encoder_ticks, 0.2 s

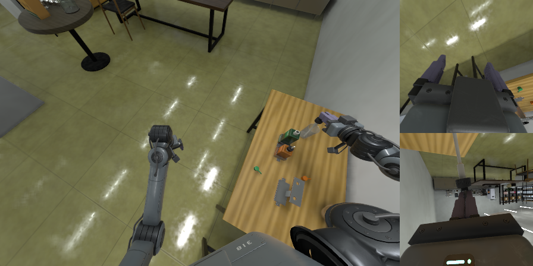R joints 36 128 -97 127 30 -20 94, 299 -657 1068, 78 -40 -48, 40 91 -10, 6. L joints 17 -7 -28 97 5 -115 24, 462 31 908, 0 0 -100, 0 -100 0, 94. Torso joints 460. Camera 216 -23 1571, 39 -16 -91, -38 -92 0
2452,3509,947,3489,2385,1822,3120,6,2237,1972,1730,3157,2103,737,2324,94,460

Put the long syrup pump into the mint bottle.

2497,3482,889,3473,2483,1789,3110,5,2238,1972,1730,3157,2103,736,2324,94,460
